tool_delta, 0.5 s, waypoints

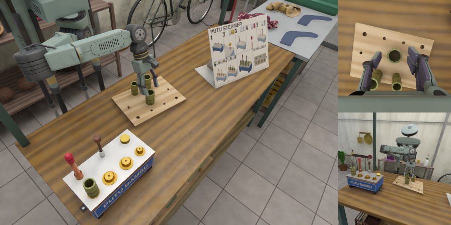R -41 666 734, 25 95 -21, -64 0 -77, 66. Base. Camera 781, 5 75 66, 100 -7 0

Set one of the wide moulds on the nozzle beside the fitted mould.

R485499544500500500473 B500500500
